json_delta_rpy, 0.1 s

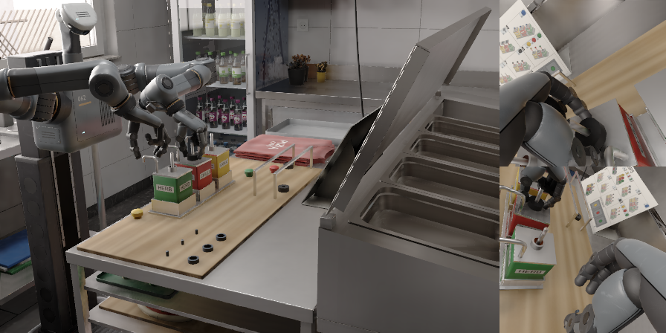R 528 -280 233, -2 -2 -100, 58 81 -3, 36, tips 17 21 124, 26 73 125, 6 73 125, -13 40 66. L 509 -19 156, -1 0 -100, -99 -16 1, 19, tips 17 -22 124, 26 -70 125, 6 -44 74, -13 -40 66. Base. Camera 1389 -1451 649, -41 86 -31, 90 43 -2

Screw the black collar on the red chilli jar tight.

{"left": {"position": {"x": 0.4, "y": -0.4, "z": -0.1}, "rotation": {"roll": 0.1, "pitch": 0.0, "yaw": -7.8}, "grip": 0.03, "thumb": {"thumb_x": 0.6, "thumb_y": -1.9, "thumb_z": -0.6}, "index": {"index_x": 0.0, "index_y": 2.0, "index_z": -0.8}, "middle": {"middle_x": 0.0, "middle_y": 0.0, "middle_z": -1.3}}}
